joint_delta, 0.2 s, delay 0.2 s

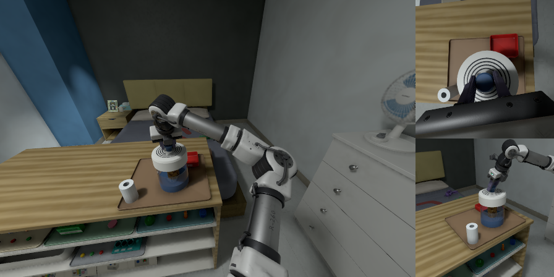R joints 23 100 -68 103 -96 92 51, 727 280 224, 39 24 -89, 50 -86 -1, 36. Torso joints 559. Camera 259 17 556, 85 16 -50, 18 -98 0

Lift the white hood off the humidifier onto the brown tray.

R499508508493507506497490
